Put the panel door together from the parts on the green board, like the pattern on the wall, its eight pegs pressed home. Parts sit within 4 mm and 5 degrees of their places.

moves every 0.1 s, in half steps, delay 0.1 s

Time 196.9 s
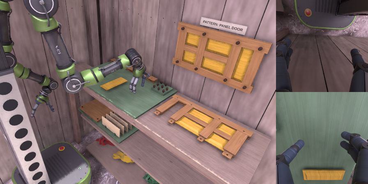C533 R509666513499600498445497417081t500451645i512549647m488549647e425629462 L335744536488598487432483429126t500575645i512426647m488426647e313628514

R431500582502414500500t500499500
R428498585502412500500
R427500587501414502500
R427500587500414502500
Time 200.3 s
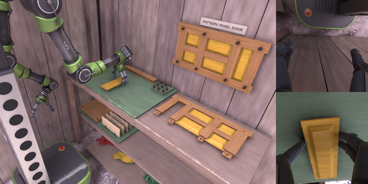C533 R477678553502600498572497431069t500457645i512543647m488543647e431625478 L335744536488598487432483429126t500575645i512426647m488426647e313628514

Ri500483498m500483498
Rt500523495i500480497m500479497
Rt500522496
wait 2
R499488498
R499474498
R502452492500496500500
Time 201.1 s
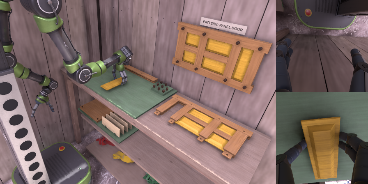C533 R477678553502600498572497431066t500459645i512543646m488542646e431625478 L335744536488598487432483429126t500575645i512426647m488426647e313628514

R506436483498488500500
R519432465495474495500
R533436448489464487500
R552454441477460468500
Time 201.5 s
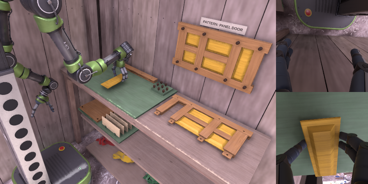C533 R478670551503600498576496435066t500459645i512542646m488542646e431625478 L335744536488598487432483429126t500575645i512426647m488426647e313628514

R566470440467464451500
R577484445462470437500
R591492446463476433500
R613496441474476448500
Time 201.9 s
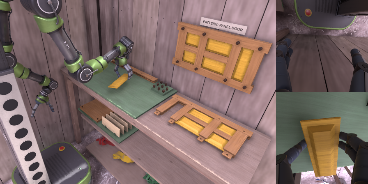C533 R486664543522597488584475451066t500459645i512542646m488542646e431625479 L335744536488598487432482429126t500575645i512426647m488426647e313628514

R633498434483476467500
R649498427494474484500
R654500424498474493500
R653498422499470498500
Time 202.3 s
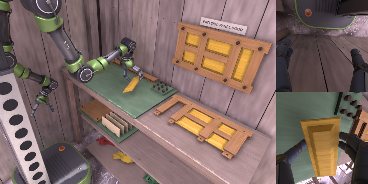C533 R508664532549585481579447469066t500459645i512542646m488542646e434624478 L335744536488598487432483429126t500575645i512426647m488426647e313628514

R641498419498466500500
R618496413499456496500
R591498407499446494500
R561498402499434494500
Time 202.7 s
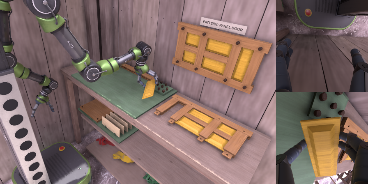C533 R529664521552585489583447482066t500459645i512542646m488542646e445621477 L335744536488598487432482429126t500575645i512426647m488426647e313628514

R541496399499428496500
R530498400499424496500
R526498401499422496500
R526498401501422494500
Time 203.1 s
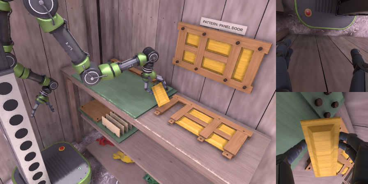C533 R541664504555583511582444516066t500459645i512542646m488542646e446622469 L335744536488598487432483429126t500575645i512426647m488426647e313628514

R525498399501422496500
R527498399497420503500
R527496399489420510500
R529496400480420516500
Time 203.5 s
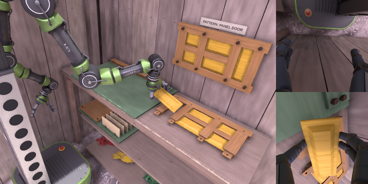C533 R545664491548582532569442544066t500459645i512542646m488542646e448622462 L335744536488598487432483429126t500575645i512426647m488426647e313628514

R528494402471420520500
R521494406464422520500
R511494412456424520500
R494494424448428518500
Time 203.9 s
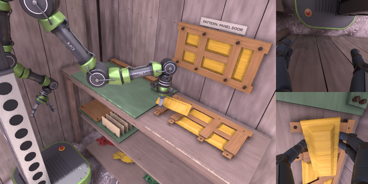C533 R549664475524589539546454576066t500459645i512542646m488542646e460616459 L335744536488598487432483429126t500575645i512426647m488426647e313628514

R475494434441432514500
R451494441445432507500
R431494438452428501500
R412496431469422499500
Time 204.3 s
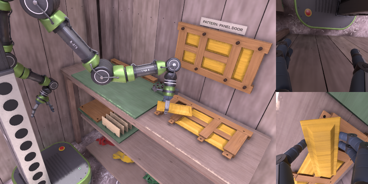C533 R548664462503598519515481597066t500459645i512542646m488542647e462614460 L335744536488598488432483429126t500575645i512426647m488426647e313628514

R403496425486416499500
R398496422496414499500
R400498422500414500500
R409504424498420500500
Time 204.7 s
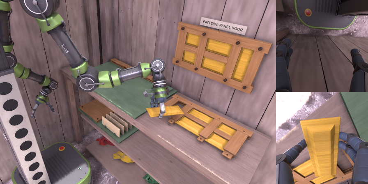C533 R533664449499600503466497594066t500459645i512542646m488542647e443624457 L335744536488598488432483429126t500575645i512426647m488426647e313628514

R425516426498430500500
R451534430499450498500
R474552436500468498500
R491566451
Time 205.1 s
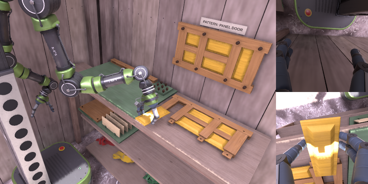C533 R521665439497600502434497575066t500459645i512542646m488542647e426629454 L335744536488598488432483429126t500575645i512426647m488426647e313628514

R500570465500494500500
R502564482
R500550490
R499534498
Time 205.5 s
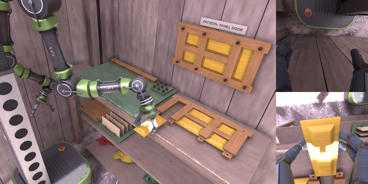C533 R520677431497600502427497568066t500459645i512542646m488542647e423630453 L335744536488598488432483429126t500575645i512426647m488426647e314628514

R498520500
hold
hold
hold
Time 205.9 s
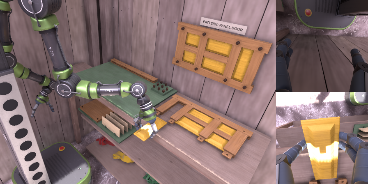C533 R520682431498600502427497569066t500459645i512542646m488542646e423630453 L335744536488598487432483429126t500575645i512426647m488426647e314628514

R499500506
R500500510
R502498519500502500500
R505498522
